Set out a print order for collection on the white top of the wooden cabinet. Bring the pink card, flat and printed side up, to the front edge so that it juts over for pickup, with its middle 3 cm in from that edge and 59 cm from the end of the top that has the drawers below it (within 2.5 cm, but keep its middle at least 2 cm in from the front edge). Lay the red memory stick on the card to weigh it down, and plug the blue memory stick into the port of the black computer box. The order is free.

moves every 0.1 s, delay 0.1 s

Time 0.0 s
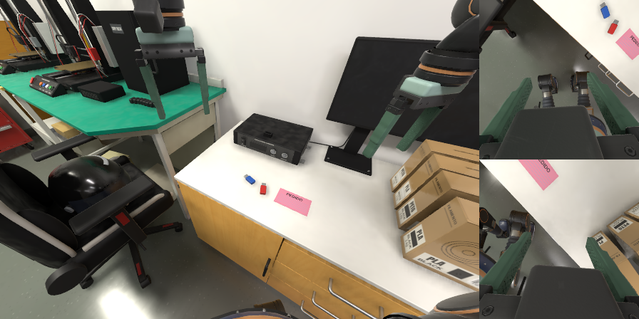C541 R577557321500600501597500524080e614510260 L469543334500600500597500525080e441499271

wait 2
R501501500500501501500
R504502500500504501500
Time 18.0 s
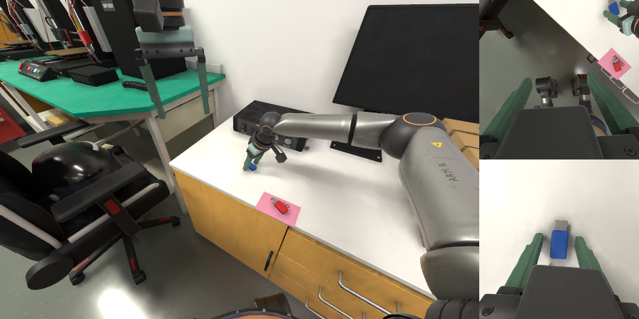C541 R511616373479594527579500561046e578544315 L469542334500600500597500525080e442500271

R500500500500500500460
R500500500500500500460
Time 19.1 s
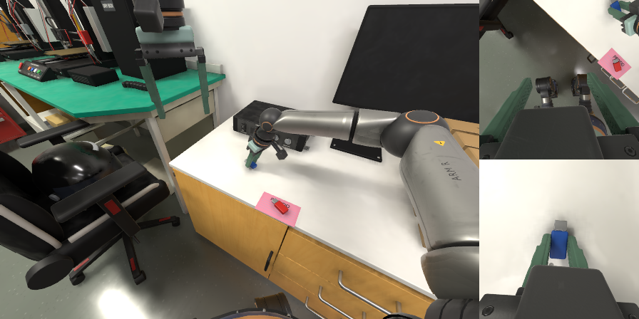C541 R511613373481594527577498563023e578543315 L469542334500600500597500525080e442500271

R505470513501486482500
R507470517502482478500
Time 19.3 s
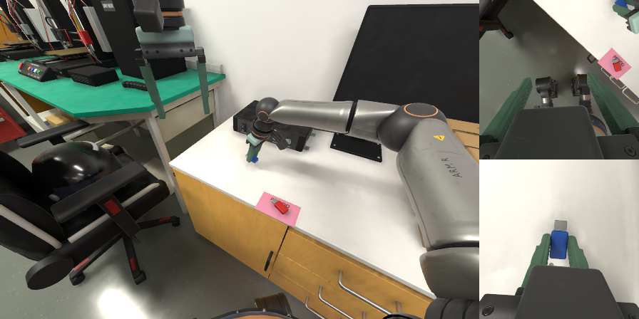C541 R512606375488596526571490569024e575540315 L469542334500600500597500525080e442500271

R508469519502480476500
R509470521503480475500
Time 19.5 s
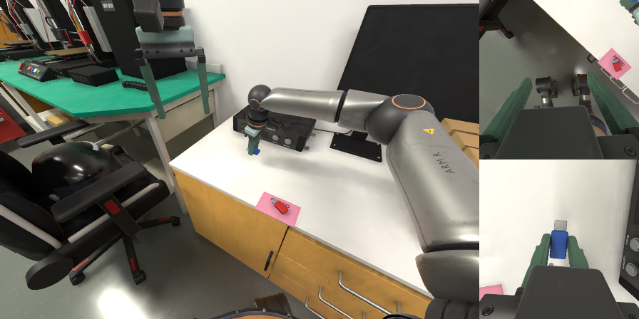C541 R514600379501596526558478579024e568537317 L469542334500600500597500525080e442500271

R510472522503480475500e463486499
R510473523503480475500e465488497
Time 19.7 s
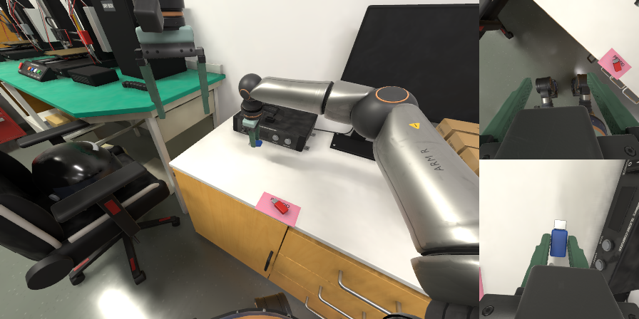C541 R516594383514595529540468586024e560534317 L469542334500600500597500525080e442500271

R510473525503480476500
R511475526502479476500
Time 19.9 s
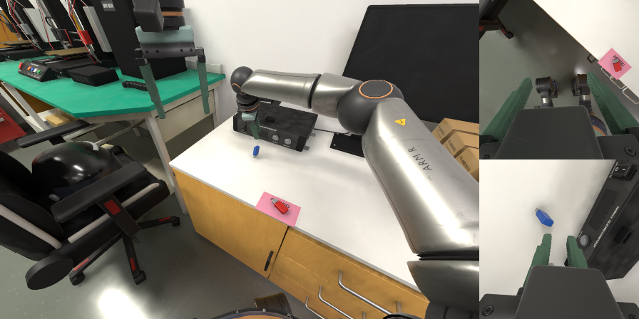C541 R518588389526590534520461590017e553531317 L469542334500600500597500525080e442500271

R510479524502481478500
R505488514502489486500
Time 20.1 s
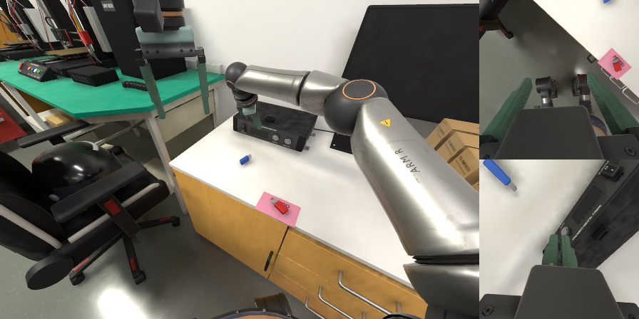C541 R521583394536585539499458591000e546530316 L469543334500600500597500525080e442500271

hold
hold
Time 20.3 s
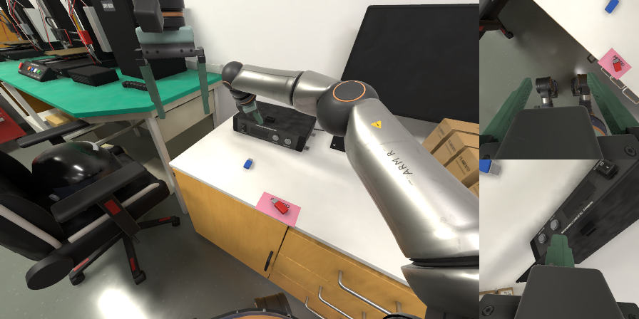C541 R522581396540581543490457590000e543531316 L469543334500600500597500525080e442500271

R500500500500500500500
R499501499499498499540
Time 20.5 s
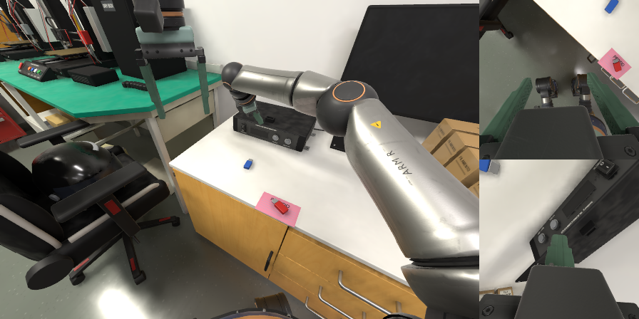C541 R522581396540581543490457590000e543531316 L469543334500600500597500525080e442500271

R497505496497494499540
R495511491495488497540
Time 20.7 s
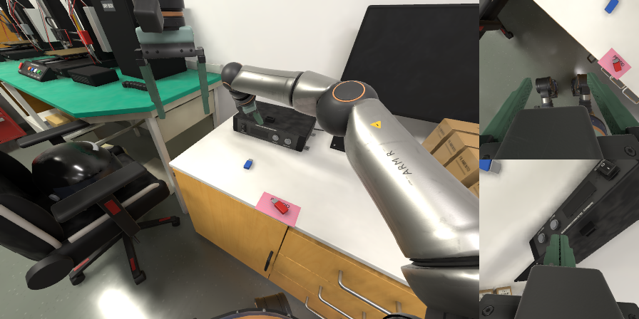C541 R521582396539581543486459590009e544531316 L469543334500600500597500525080e442500271

R492517486493481496537
R489521483491476495500
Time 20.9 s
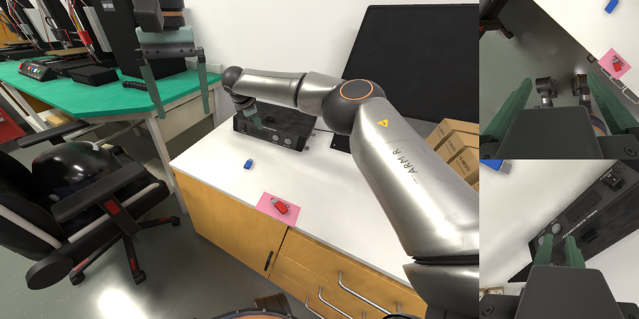C541 R520584394537582544477463590023e545530316 L469543334500600500597500525080e442500271

R489524482489473494500
R488525481488473493500
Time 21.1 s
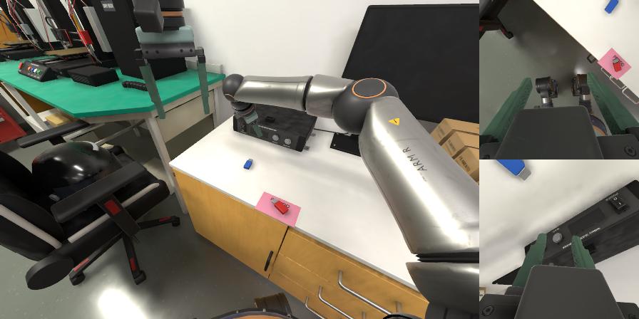C541 R517589390532584545458470586041e550530316 L469543334500600500597500525080e441500271

R488525480488473493500e510503501
R488524479489473493500e510501500
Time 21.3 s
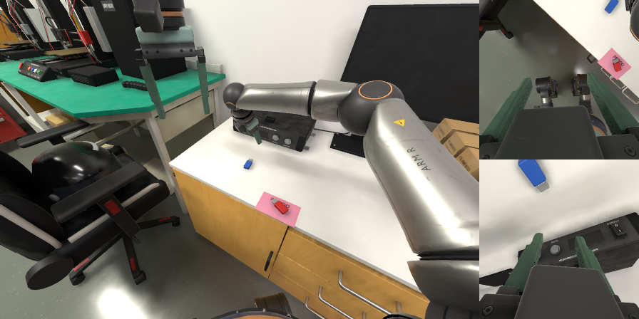C541 R514595384526587543436482574046e554531317 L469543334500600500597500525080e442500271

R489523480489473494500e509504501
R490525481490475494500e506507502
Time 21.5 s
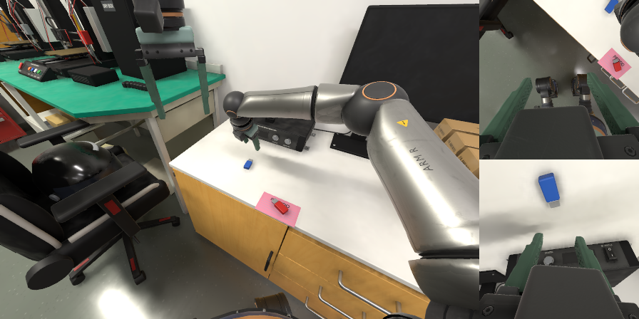C541 R512599381523588542425488565046e555531317 L469543334500600500597500525080e442500271

R490526483491479495500
R493523487494486497500
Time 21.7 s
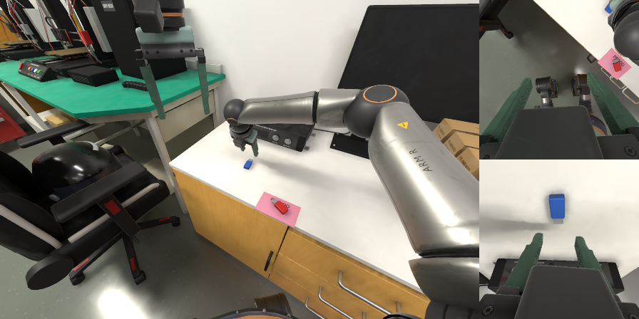C541 R510605377519590540413496550046e557533317 L469543334500600500597500525080e441500271

R496518492497493499500
R499512496498497499500
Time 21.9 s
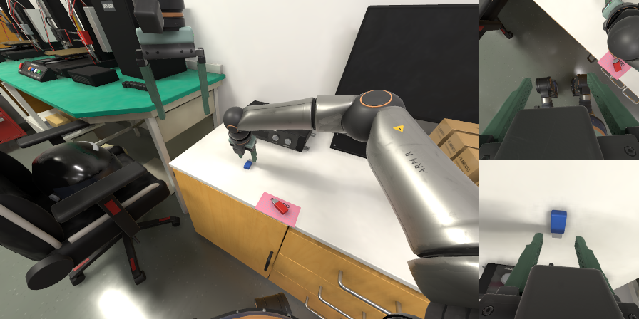C541 R508609375517591538409499542046e557535318 L469543334500600500597500525080e441500271

hold
hold
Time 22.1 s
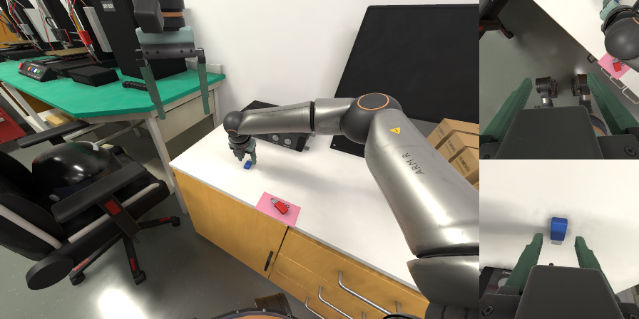C541 R508612374517591537409500541046e557536318 L469543334500600500597500525080e441500271

hold
R500501500
R501503499500502500500
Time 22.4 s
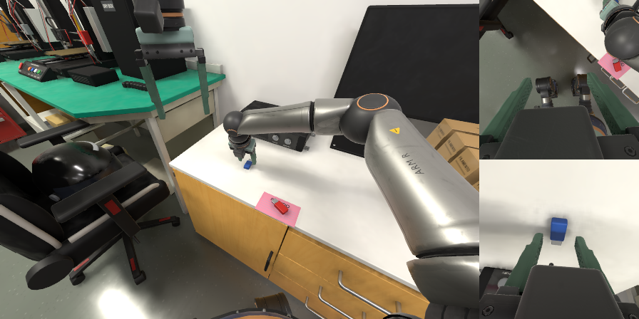C541 R508611374517591537409500541046e557537318 L469543334500600500597500525080e441500271

R501505498
R501506499501502500500
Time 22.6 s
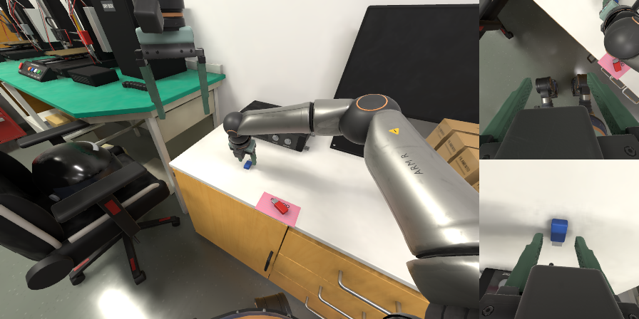C541 R509612374518591537409500542046e556537318 L469543334500600500597500525080e441500271

R500506500
R500506500500500500500
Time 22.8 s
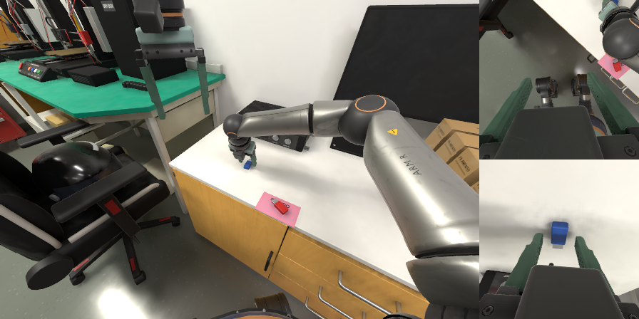C541 R509614374518591537410500543046e556537318 L469543334500600500597500525080e441500271

R500506500
R501506500
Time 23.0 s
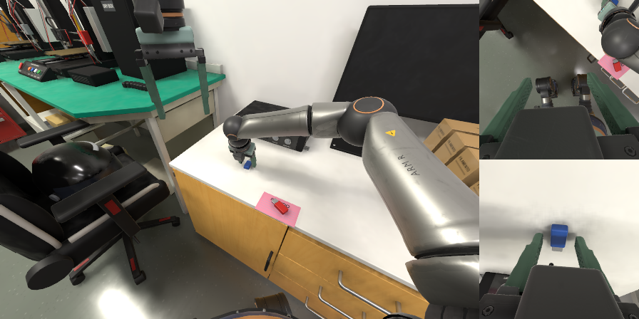C541 R509615374518591537410500543046e556538318 L469543334500600500597500525080e441500271

R500505500
R500505500
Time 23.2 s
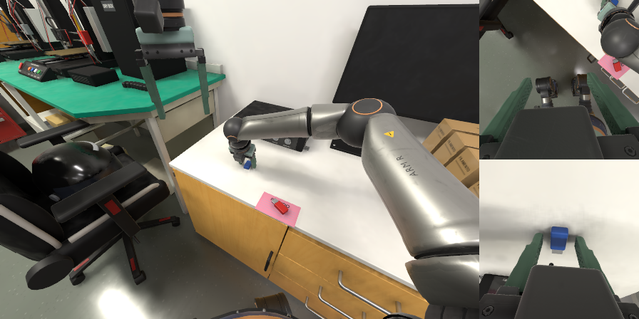C541 R509616374518591537410500543046e556539318 L469543334500600500597500525080e441500271

R500506500
R500500500
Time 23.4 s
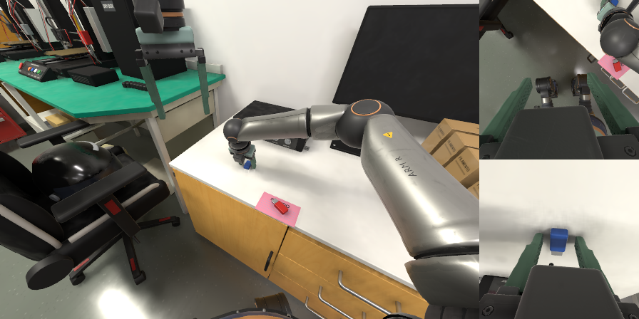C541 R509617374518591537410500543046e556539319 L469543334500600500597500525080e441500271

hold
hold
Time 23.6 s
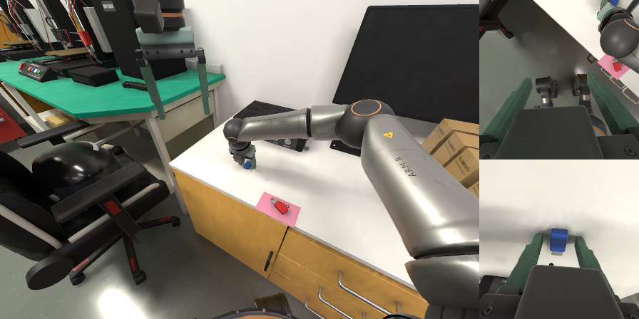C541 R509617374518591537410500543046e556539318 L469543334500600500597500525080e441500271

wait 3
R500500500500500500460
R500500500500500500460
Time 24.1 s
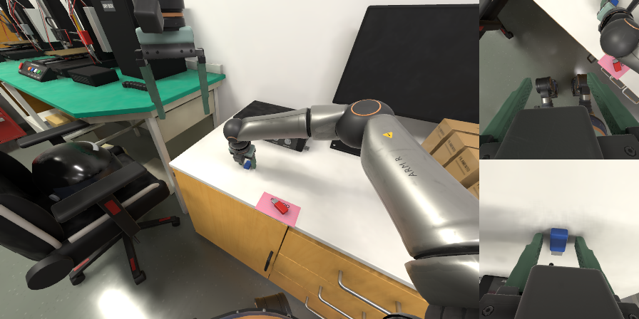C541 R509617374518591537410500543046e556539318 L469543334500600500597500525080e441500271

R500500500500500500460
R500500500500500500467
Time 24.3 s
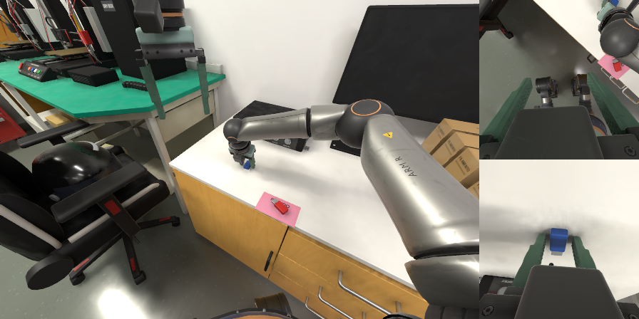C541 R509617374518591537410500543033e556539318 L469543334500600500597500525080e441500271

hold
hold
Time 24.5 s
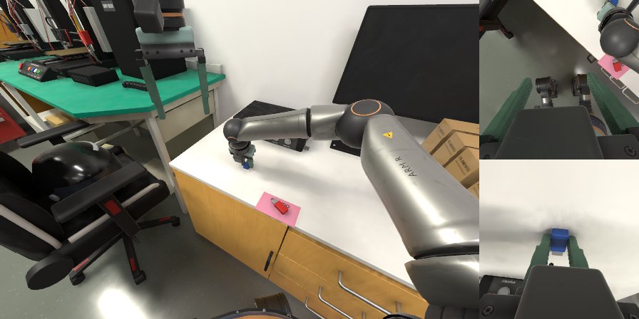C541 R509617374518591537410500543023e556539318 L469543334500600500597500525080e441500271

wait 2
R500494500
R501487500501502501500
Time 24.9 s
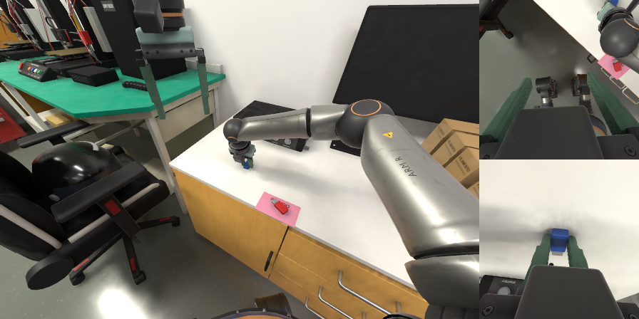C541 R509617374518591537410500543023e556539318 L469543334500600500597500525080e441500271

R502479502503507503500
R502474505506513505500
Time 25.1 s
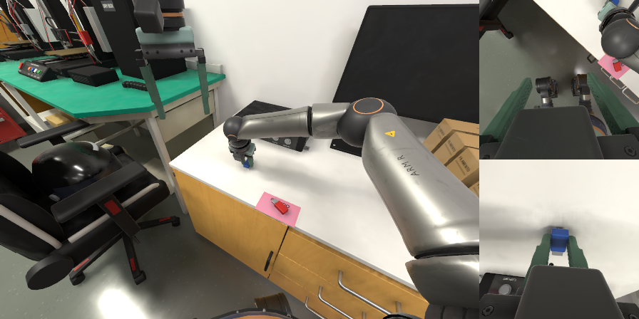C541 R509613374518591537411499545023e557537318 L469543334500600500597500525080e441500271

R503474508509519506500
R504476510511524508500
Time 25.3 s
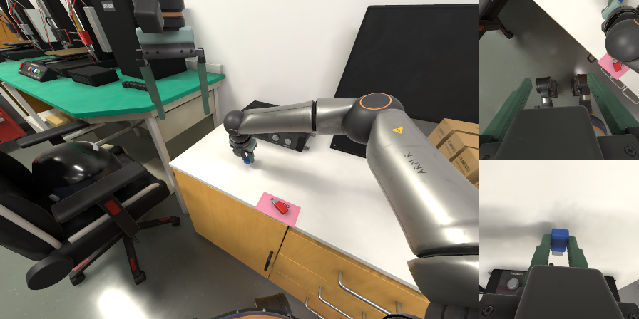C541 R509609375518590539415495552023e558536318 L469543334500600500597500525080e441500271

R505478511512526510500e498490498
R506478512513527511500e499489497
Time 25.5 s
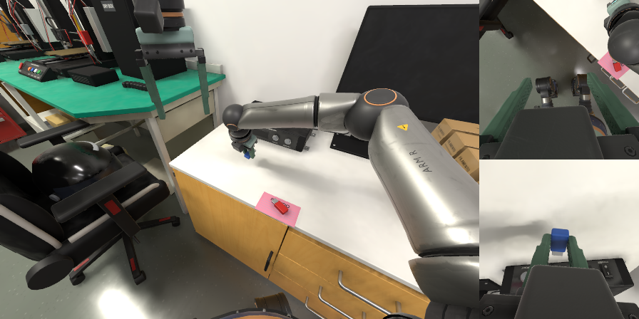C541 R510604377520588543426486565023e558534317 L469543334500600500597500525080e441500271

R506480513514526511500
R507480514514526512500
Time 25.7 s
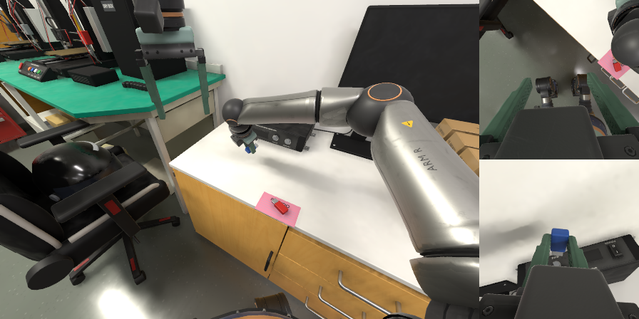C541 R511599379522586546442474577023e557532317 L469543334500600500597500525080e441500271

R507481514514526513500
R508482516515525513500
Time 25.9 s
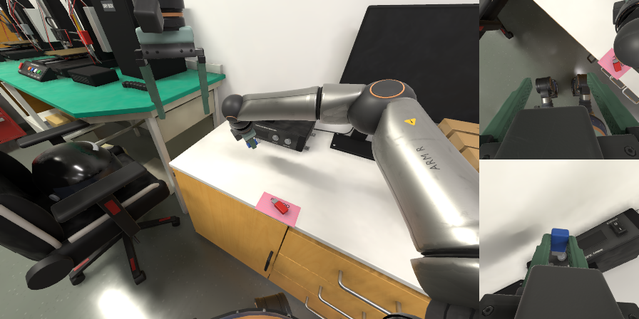C541 R513595382525583550460461583023e557530316 L469543334500600500597500525080e442500271

R508483517515524513500
R508483517515523514500e498496499
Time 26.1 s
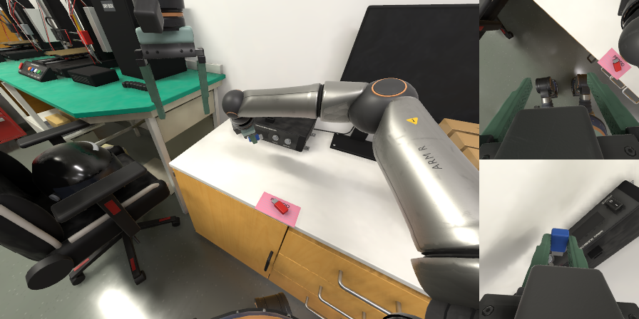C541 R515591386527579554481449584023e557530316 L469543334500600500597500525080e441500271

R508485518515523515500
R509486519516523515500
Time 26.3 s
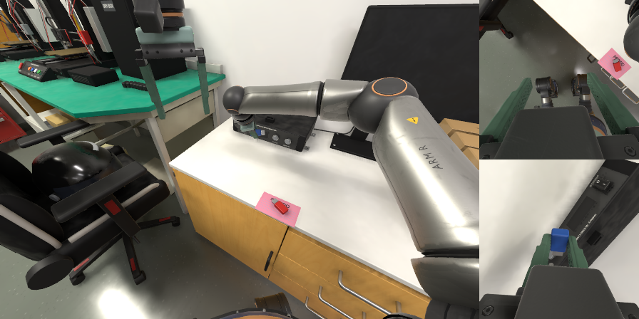C541 R517587389529576558501439580023e557529316 L469543334500600500597500525080e441500271

R509488518516522516500
R509487519517521516500
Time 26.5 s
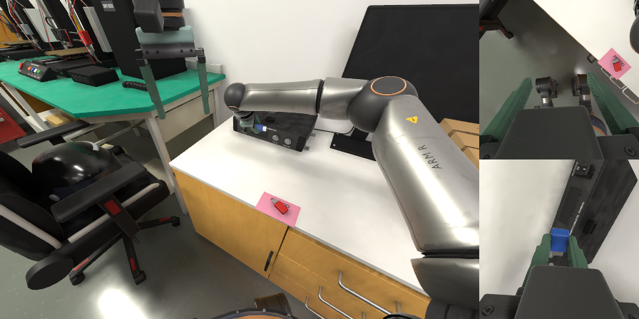C541 R519584393532573561521432570023e556530316 L469543334500600500597500525080e442500271

R509489519517521517500
R509491519517520517500
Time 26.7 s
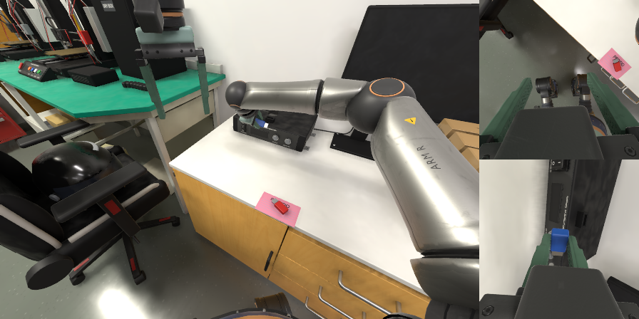C541 R521581397534569564540428556023e556530316 L469543334500600500597500525080e442500271

R509492520517519518500e496504502
R509493520517519518500e496505501
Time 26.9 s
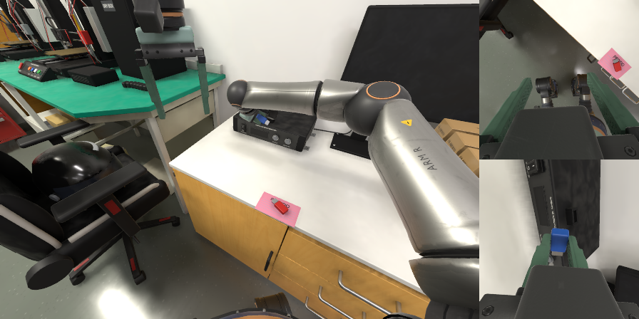C541 R523579402536565567557428539023e556532317 L469543334500600500597500525080e442500271

R509495520518518519500e497507502
R510497521518518519500e496510502
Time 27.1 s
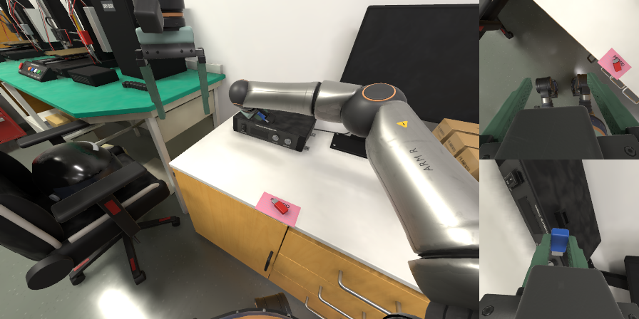C541 R525578406537561570571432521023e555533317 L469543334500600500597500525080e442500271

R511497521518517519500e495509502
R509499521519516520500
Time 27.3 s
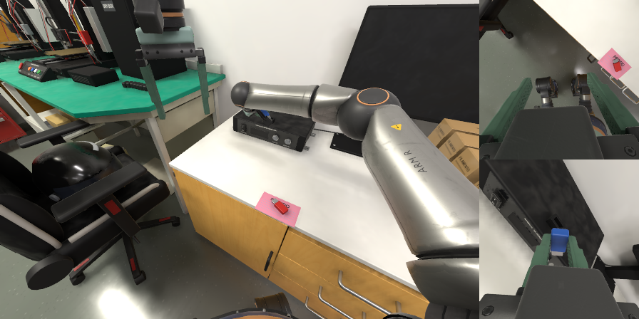C541 R527577410539557572581442502023e554535318 L469543334500600500597500525080e441500271

R510500522519515520500
R510502523519515520500
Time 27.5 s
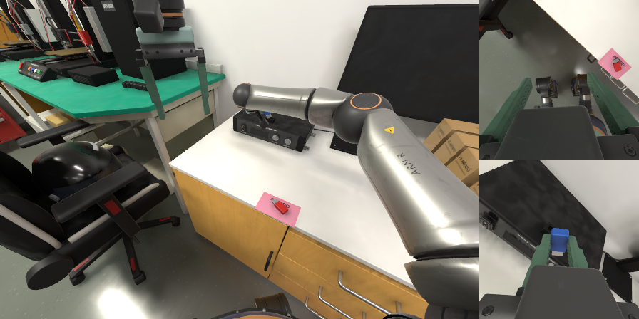C541 R530577415541552575588455484023e553537318 L469543334500600500597500525080e441500271

R510503523519514520500
R510506521517512518500
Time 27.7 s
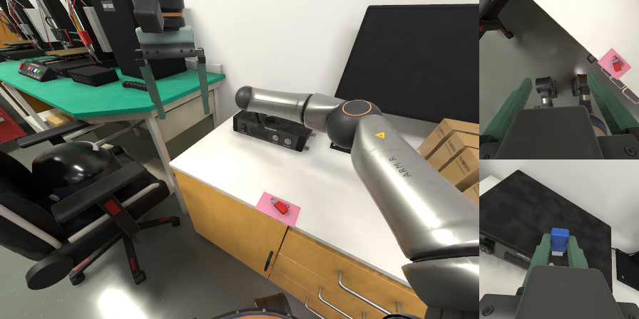C541 R532577420543547577590471468023e550541319 L469543334500600500597500525080e441500271

R508506517513508514500
R505504511509505510500
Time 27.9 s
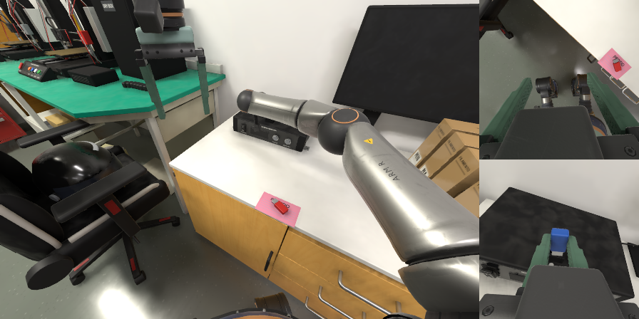C541 R535579425544543579589488456023e547545319 L469543334500600500597500525080e441500271

R503502505
R500500502501501501500
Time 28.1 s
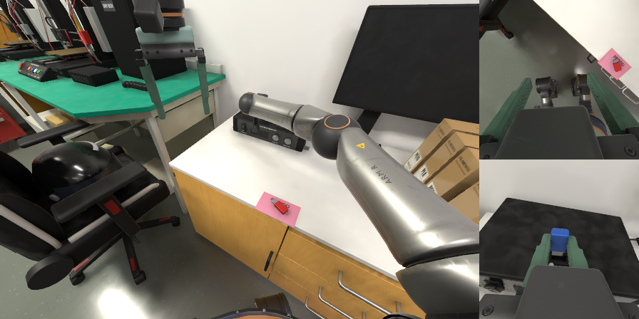C541 R536580427544541580588499452023e546547319 L469543334500600500597500525080e441500271

hold
hold
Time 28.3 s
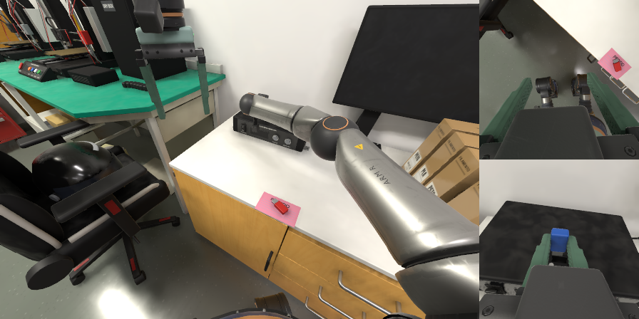C541 R536580428545540580587500451023e545547319 L469543334500600500597500525080e441500271

R501501499
R502503499
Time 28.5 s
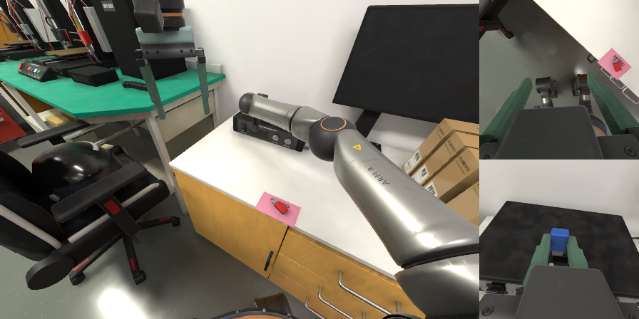C541 R536580428545540580587500451023e545548319 L469543334500600500597500525080e441500271

R503504499
R502505499
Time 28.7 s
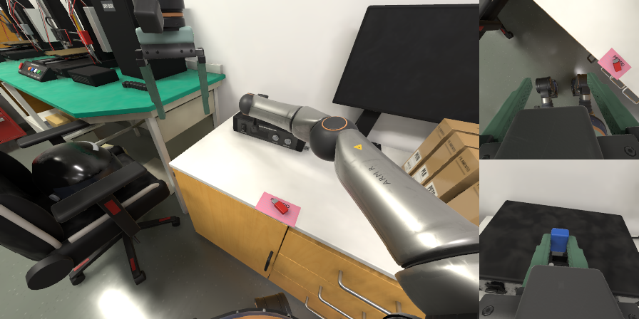C541 R537580427545540580587500451023e545548319 L469543334500600500597500525080e441500271

R502505499
R502505498
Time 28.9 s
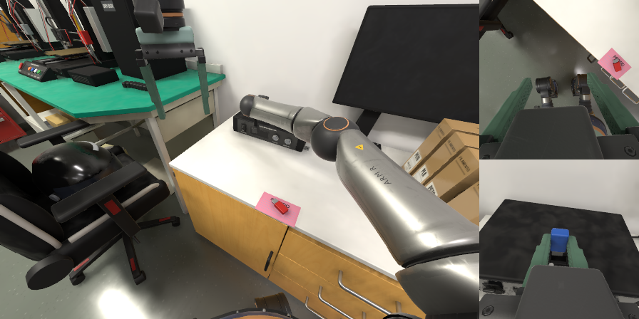C541 R537581427545540580587500451023e546548319 L469543334500600500597500525080e441500271

R502505499
R502505500
